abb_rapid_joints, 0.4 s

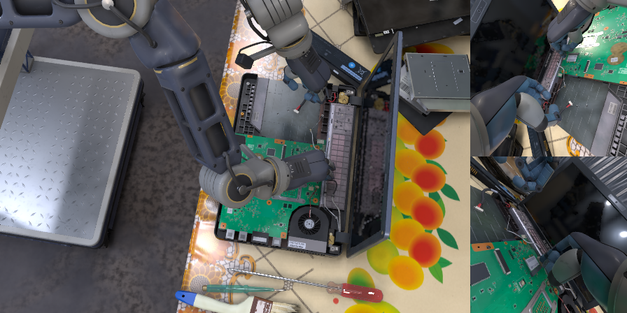R joints -12 79 -40 82 -39 -63 50, 873 -167 29, 37 18 -91, 83 38 41, 0, tips 17 37 67, 14 41 105, 5 37 62, -8 34 56. L joints 9 66 37 81 112 -22 -145, 819 -37 73, -11 5 -99, -89 44 12, 8, tips 15 -25 90, 15 -54 92, 6 -37 62, -8 -34 55. Torso joints 549. Camera 790 -483 936, -8 33 -94, 99 16 -2
T_ROB_R: MoveAbsJ [-12.0,79.4,-39.9,81.9,-38.7,-62.8,50.4], vmax, fine, tool0;
T_ROB_R: g_MoveTo 0.0;
T_ROB_R: Set_thumb [17.4,36.7,67.5];
T_ROB_R: Set_index [14.3,41.0,104.9];
T_ROB_R: Set_middle [5.1,36.7,62.3];
T_ROB_R: Set_ring [-8.4,33.8,55.8];
T_ROB_L: MoveAbsJ [9.2,65.5,37.2,80.7,111.9,-21.8,-145.4], vmax, fine, tool0;
T_ROB_L: g_MoveTo 7.6;
T_ROB_L: Set_thumb [14.7,-25.2,90.2];
T_ROB_L: Set_index [15.1,-54.1,91.6];
T_ROB_L: Set_middle [5.5,-36.6,62.0];
T_ROB_L: Set_ring [-8.5,-33.7,55.1];
Set_torso [549.4];

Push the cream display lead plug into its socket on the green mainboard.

T_ROB_R: MoveAbsJ [-9.4,79.7,-40.6,79.9,-42.5,-70.8,49.0], vmax, fine, tool0;
T_ROB_R: Set_thumb [17.4,36.8,67.4];
T_ROB_R: Set_index [14.3,38.1,103.9];
T_ROB_R: Set_middle [4.8,36.4,62.5];
T_ROB_R: Set_ring [-8.6,33.9,55.8];
T_ROB_L: MoveAbsJ [9.3,65.4,37.3,80.8,112.0,-21.9,-145.5], vmax, fine, tool0;
T_ROB_L: g_MoveTo 7.4;
T_ROB_L: Set_thumb [14.8,-25.0,90.3];
T_ROB_L: Set_index [15.1,-54.0,90.9];
T_ROB_L: Set_middle [5.5,-36.9,61.6];
T_ROB_L: Set_ring [-8.5,-34.0,54.3];
Set_torso [548.3];
